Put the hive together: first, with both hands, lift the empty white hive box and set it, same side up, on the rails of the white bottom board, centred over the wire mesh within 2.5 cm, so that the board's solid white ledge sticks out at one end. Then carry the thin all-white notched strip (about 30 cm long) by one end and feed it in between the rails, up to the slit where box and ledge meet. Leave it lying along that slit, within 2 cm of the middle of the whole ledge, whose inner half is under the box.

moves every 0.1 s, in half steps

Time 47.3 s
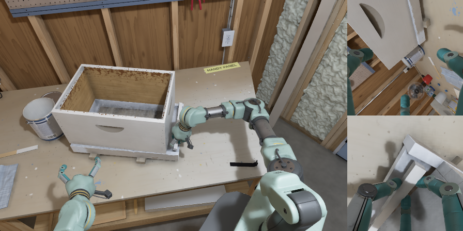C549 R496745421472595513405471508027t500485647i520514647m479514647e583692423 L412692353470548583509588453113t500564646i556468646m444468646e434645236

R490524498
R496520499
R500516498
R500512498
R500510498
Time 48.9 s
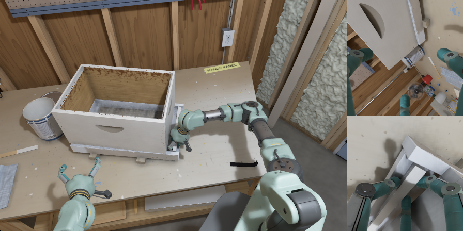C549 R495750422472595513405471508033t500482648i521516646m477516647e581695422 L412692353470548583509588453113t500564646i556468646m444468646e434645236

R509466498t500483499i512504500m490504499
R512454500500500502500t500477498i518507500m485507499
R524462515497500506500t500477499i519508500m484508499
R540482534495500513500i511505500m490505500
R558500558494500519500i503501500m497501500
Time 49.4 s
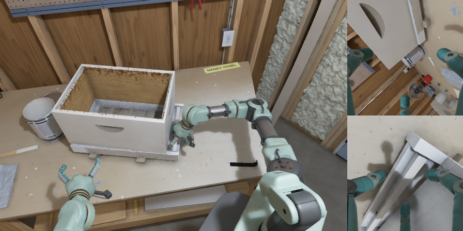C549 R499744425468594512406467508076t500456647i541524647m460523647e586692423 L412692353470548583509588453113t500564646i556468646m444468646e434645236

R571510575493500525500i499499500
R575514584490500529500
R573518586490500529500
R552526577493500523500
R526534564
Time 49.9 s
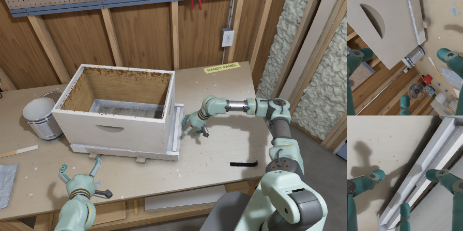C549 R512748441452587506413451511075t500455647i539523647m461522647e608691420 L413691353470548583509588453113t500564646i556468646m444468646e434645236

R499536549499500506500
R479530535
R470518521
R467508510
R467498504
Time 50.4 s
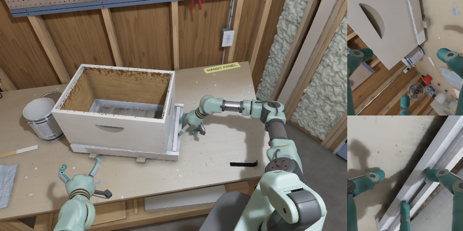C549 R508754448451587506414450511075t500455647i539523647m461522647e604695420 L412692353470548583509587452113t500564646i556468646m444468646e434645236

R467496502
R467494500
R469496500
R478496500
hold
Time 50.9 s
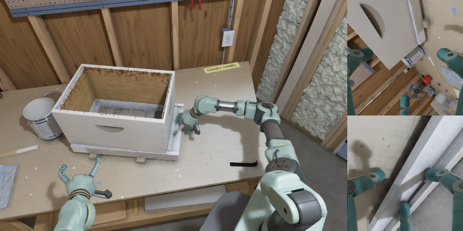C549 R501753449451587506414450511075t500455647i539523647m461522647e597697421 L412692353470548583509588453113t500564646i556468646m444468646e434645236

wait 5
R503496496
hold
hold
hold
R517486495t500496500i503502500m496502500
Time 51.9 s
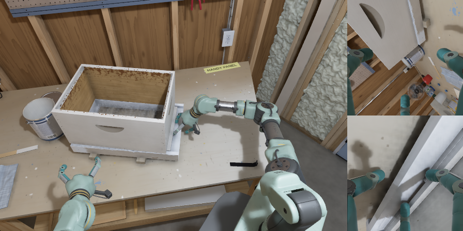C549 R501753449451587506414450511075t500455647i539523647m461522647e597697421 L412692353470548583509588453113t500564646i556468646m444468646e434645236

R538472495502500502500t500487500i511506500m489507500
R564454498501500506500
R583442504502500513500
R597432515502500519500
R604424522503500525500
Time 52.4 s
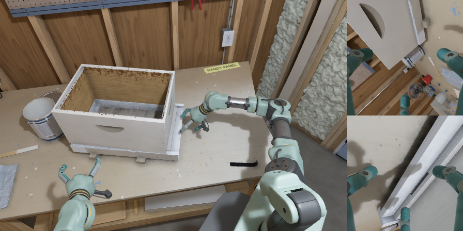C549 R513745449446584507417445510099t500442647i550529647m451529647e612690419 L412692353470548583509588453113t500564646i556468646m444468646e434645236

R606420529503500527500
R606418529503500529500
R599424527503500527500
R589430525503500525500
R571444520504500521500
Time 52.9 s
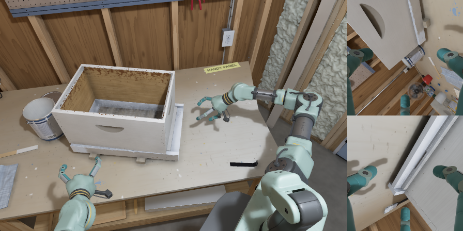C549 R534729456431572509429430509100t500442647i550529647m450529647e633673411 L412691353470548583509588453113t500564646i556468646m444468646e434645236

R554456515503500515500
R531474506
R516486503
R504494499500500502500
hold
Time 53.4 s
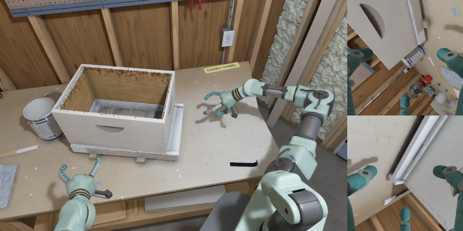C549 R541724458426567510434426508100t500442647i550529647m450529647e638667408 L412692353470548583509588453113t500564646i556468646m444468646e434645236

hold
hold
hold
hold
hold
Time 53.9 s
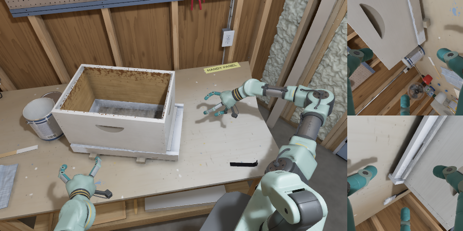C549 R541724458426566510434425509100t500442647i550529647m450529647e638667408 L412691353470548583509588453113t500564646i556468646m444468646e434645236

hold
hold
hold
hold
hold
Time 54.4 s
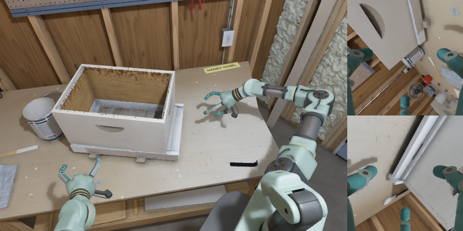C549 R541724458426566510434425509100t500442647i550529647m450529647e638667408 L412692353470548583509588453113t500564646i556468646m444468646e434645236

done
